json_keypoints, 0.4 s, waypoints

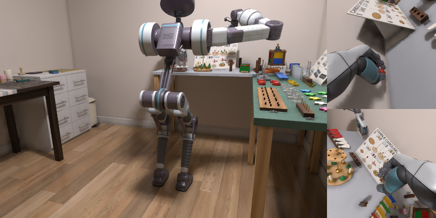R 728 -311 1057, 0 0 -100, 90 44 0, 24, tips 21 36 153, 34 80 154, 9 80 154. L 1041 207 886, 30 3 -95, -26 96 -5, 10, tips 21 -44 152, 33 -74 154, 9 -74 154. Base. Camera -1533 -490 1032, 91 33 -26, 33 -94 -2
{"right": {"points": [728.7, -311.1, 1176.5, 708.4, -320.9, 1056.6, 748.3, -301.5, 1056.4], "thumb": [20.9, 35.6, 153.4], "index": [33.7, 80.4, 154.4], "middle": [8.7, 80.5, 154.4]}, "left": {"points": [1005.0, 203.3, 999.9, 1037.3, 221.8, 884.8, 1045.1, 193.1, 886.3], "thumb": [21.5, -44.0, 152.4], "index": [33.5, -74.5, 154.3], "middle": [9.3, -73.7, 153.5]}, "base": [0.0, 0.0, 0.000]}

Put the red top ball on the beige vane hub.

{"right": {"points": [728.5, -311.1, 1176.7, 708.1, -321.0, 1056.8, 748.3, -301.5, 1056.6], "thumb": [20.9, 35.8, 153.4], "index": [33.6, 81.2, 154.4], "middle": [8.7, 81.2, 154.4]}, "left": {"points": [905.8, 117.8, 1053.0, 935.2, 132.8, 937.2, 941.5, 113.9, 938.1], "thumb": [23.7, -64.3, 144.7], "index": [31.7, -63.5, 150.7], "middle": [8.6, -64.9, 149.2]}, "base": [-0.1, 0.1, 0.000]}
